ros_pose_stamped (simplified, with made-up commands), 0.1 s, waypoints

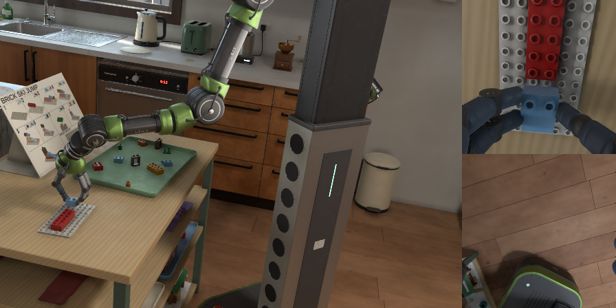R 307 -570 98, 4 -6 -100, -83 -56 0, 126, tips 0 -75 146, 12 74 147, -12 74 147. L 191 710 57, -2 -3 -100, 67 74 -4, 25, tips 0 22 145, 12 -21 146, -12 -20 146. Base. Camera -1173 1130 814, 75 -54 -38, -54 -83 12
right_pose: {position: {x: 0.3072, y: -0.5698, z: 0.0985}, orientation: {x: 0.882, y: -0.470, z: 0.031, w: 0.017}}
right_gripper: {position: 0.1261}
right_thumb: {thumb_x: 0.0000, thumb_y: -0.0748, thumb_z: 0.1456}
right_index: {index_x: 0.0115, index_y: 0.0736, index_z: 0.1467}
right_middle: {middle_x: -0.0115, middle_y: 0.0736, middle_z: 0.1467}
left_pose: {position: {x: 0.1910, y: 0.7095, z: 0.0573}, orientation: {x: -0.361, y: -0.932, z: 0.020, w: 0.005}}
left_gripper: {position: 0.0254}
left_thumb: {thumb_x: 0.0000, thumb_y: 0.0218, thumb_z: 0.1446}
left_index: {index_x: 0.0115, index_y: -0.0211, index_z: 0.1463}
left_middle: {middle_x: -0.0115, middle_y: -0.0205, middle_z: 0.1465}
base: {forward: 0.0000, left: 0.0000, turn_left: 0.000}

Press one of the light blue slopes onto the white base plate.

right_pose: {position: {x: 0.3072, y: -0.5704, z: 0.0981}, orientation: {x: 0.882, y: -0.470, z: 0.032, w: 0.017}}
left_pose: {position: {x: 0.1898, y: 0.7101, z: 0.0424}, orientation: {x: -0.363, y: -0.931, z: 0.020, w: 0.004}}
left_gripper: {position: 0.0112}
left_thumb: {thumb_x: 0.0000, thumb_y: 0.0003, thumb_z: 0.1359}
left_index: {index_x: 0.0115, index_y: -0.0033, index_z: 0.1396}
left_middle: {middle_x: -0.0115, middle_y: -0.0006, middle_z: 0.1386}
